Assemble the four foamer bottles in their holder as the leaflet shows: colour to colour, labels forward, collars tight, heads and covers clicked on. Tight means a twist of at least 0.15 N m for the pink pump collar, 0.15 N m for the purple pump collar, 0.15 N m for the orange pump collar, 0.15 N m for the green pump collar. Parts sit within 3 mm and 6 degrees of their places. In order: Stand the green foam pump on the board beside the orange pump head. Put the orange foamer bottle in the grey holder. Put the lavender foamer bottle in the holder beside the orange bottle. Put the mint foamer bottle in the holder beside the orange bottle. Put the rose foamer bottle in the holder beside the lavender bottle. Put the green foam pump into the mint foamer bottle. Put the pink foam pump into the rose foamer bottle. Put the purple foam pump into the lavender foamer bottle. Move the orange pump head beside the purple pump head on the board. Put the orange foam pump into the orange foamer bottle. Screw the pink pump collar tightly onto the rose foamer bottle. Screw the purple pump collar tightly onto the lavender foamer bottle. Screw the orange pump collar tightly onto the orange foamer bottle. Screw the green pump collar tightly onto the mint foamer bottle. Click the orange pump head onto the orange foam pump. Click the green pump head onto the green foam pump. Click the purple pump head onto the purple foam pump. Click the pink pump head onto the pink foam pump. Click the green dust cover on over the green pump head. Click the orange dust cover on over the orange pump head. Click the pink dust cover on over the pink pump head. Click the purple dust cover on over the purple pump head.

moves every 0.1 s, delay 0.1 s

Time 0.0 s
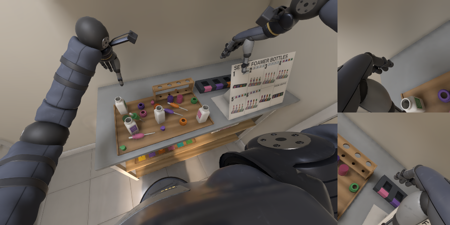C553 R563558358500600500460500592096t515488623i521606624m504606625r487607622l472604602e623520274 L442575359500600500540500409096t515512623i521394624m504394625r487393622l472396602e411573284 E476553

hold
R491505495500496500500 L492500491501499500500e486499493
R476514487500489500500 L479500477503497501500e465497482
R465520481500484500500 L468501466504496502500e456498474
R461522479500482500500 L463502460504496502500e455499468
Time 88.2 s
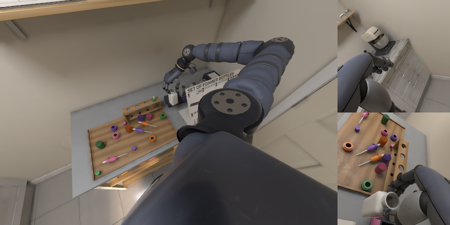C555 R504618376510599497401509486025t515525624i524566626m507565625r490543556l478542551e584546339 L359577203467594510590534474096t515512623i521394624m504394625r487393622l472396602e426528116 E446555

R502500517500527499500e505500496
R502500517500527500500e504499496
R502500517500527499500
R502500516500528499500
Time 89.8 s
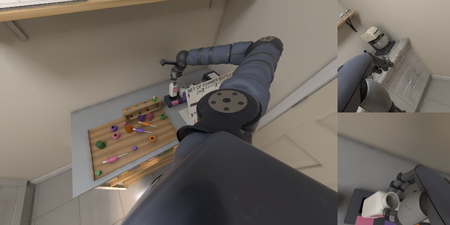C555 R507627402494599486495514599025t515525624i524566626m507565625r490543556l478542551e576548346 L359577203467594510590534474096t515512623i521394624m504394625r487393622l472396602e426529116 E446555

R501520501
hold
hold
R500499499t500513497
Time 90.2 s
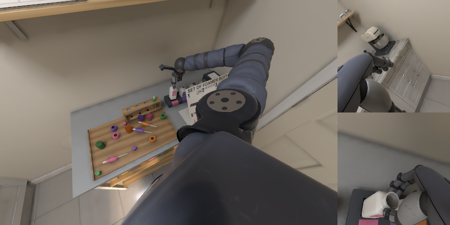C555 R507634403494599486498514599025t515525624i524566626m507565625r490543556l478542551e574549347 L359577203467594510590534474096t515512623i521394624m504394625r487393622l472396602e426529116 E446555

hold
hold
R500503501501498500500
R500506501501497500500
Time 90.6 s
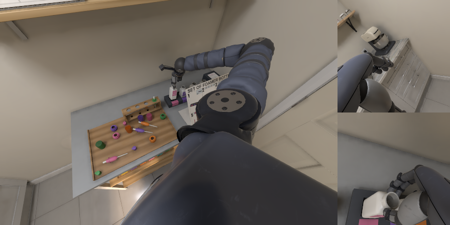C555 R507634403494599486497514599025t514526624i524566626m507565625r490543556l478542551e574549347 L359577203467594510590534474096t515512623i521394624m504394625r487393622l472396602e426529116 E446555

R500507500501498500500
R500506500
R500504500
R500502501
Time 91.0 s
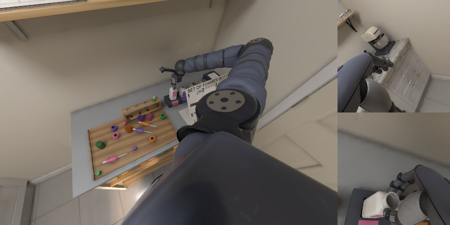C555 R507637403495599487495513599025t514526624i524566626m507565625r490543556l478542551e573550348 L359577203467594510590534474096t515512623i521394624m504394625r487393622l472396602e426529116 E446555

R501501503
R502501505
hold
R500501501
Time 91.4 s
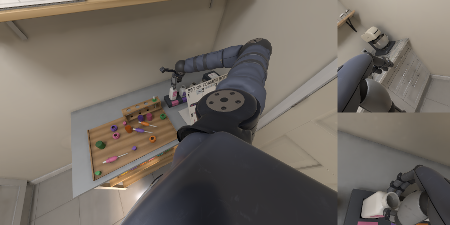C555 R508638405495599487495513599025t514526624i524566626m507565625r490543556l478542551e573550348 L359577203467594510590534474096t515512623i521394624m504394625r487393622l472396602e426529116 E446555

R499503499502500500500
R499504497503500500500
R499503498
hold
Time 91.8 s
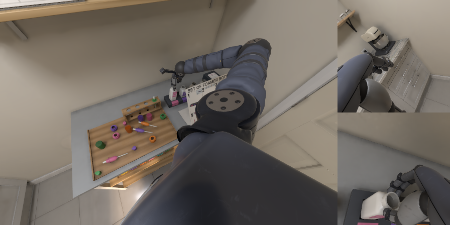C555 R507639404495599489495510599025t514526624i524566626m507565625r490543556l478542551e573550348 L359577203467594510590534474096t515512623i521394624m504394625r487393622l472396602e426529116 E446555

R500500500
hold
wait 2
R499503497504500498500
R498506493507500497500
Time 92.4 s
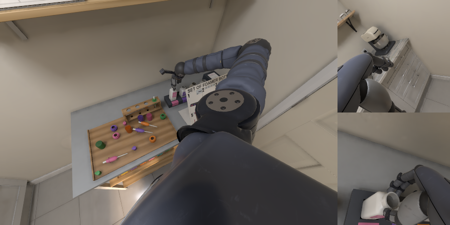C555 R507639404495599490495510599025t514526624i524566626m507565625r490543556l478542551e573550348 L359577203467594510590534474096t515512623i521394624m504394625r487393622l472396602e426529116 E446555

R497508491507500497500
R497508493506500498500
R498507495504500498500
R498506497
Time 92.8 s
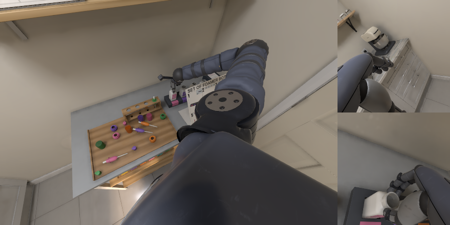C555 R506642401499600499495501600025t514526624i524566626m507565625r490543556l478542551e572551349 L359577203467594510590534474096t515512623i521394624m504394625r487393622l472396602e426529116 E446555

R500504498t502513497
R500502499501500500500
hold
R500501500
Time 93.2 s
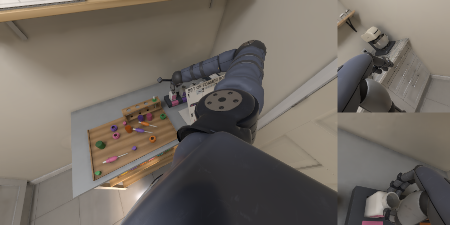C555 R506644400500600501495499600025t514526624i524566626m507565625r490543556l478542551e570552350 L359577203467594510590534474096t515512623i521394624m504394625r487393622l472396602e426529116 E446555

Rt502510498i499494498m500496499
Rt500503500i500498500m500499500
Rt500499500i500501500m500501500
Rt500498500i500502500m500502500
Rt500497500i500503500m500503500
Rt500496500i500504500m500504500
Rt500491500i500511500m500511500r500498503l501498502
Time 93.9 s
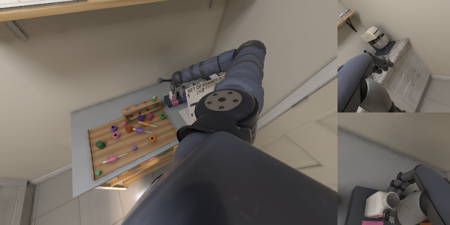C555 R506644400500600501495499600031t514522624i524569626m507568625r490543556l478542551e571552350 L359577203467594510590534474096t515512623i521394624m504394625r487393622l472396602e426529116 E446555

Rt501493500r500499503l501498505
Rr500498507l500499504
Rr500500504l500499503
Rr500500504
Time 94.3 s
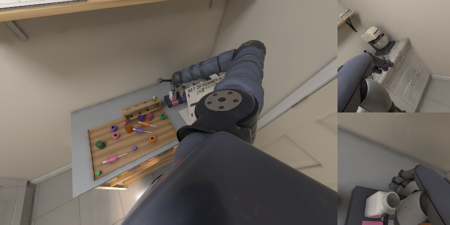C555 R506644400500600501495499600048t515515624i524579626m507578625r490541561l478540555e570552350 L359577203467594510590534474096t515512623i521394624m504394625r487393622l472396602e426529116 E446555

Rr500500502l500500502
Rr500500502l500500502
hold
Rr500499501l501500502
Rr500499501
R500497500r500499501
R500484500
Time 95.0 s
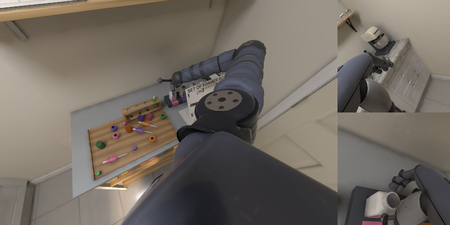C555 R506644400500600501495499600049t515515624i524579626m507579625r490540565l479539559e571552350 L359577203467594510590534474096t515512623i521394624m504394625r487393622l472396602e426529116 E446555

R500472500
R501478499
hold
hold
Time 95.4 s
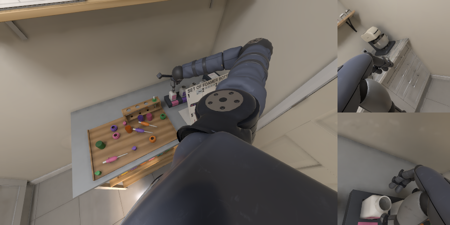C555 R506635400500600501495499600049t515515624i524579626m507579625r490540566l479539559e574549348 L359577203467594510590534474096t515512623i521394624m504394625r487393622l472396602e426529116 E446555

R499501501
hold
hold
Rt500499500i499501500
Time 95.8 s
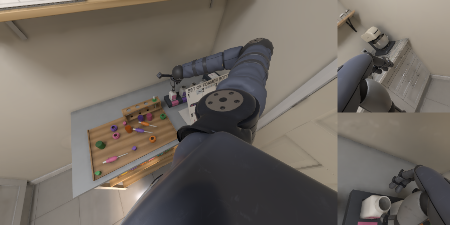C555 R506636400500600501495499600049t515515624i524579626m507579625r490540566l479539559e574549347 L359577203467594510590534474096t515512623i521394624m504394625r487393622l472396602e426529116 E446555

Rt500494501i498508501m499489495
Rt500484501i495517501m498474480
Rt500479499i493522498m499468461
Rt500480498i494517497m501478457
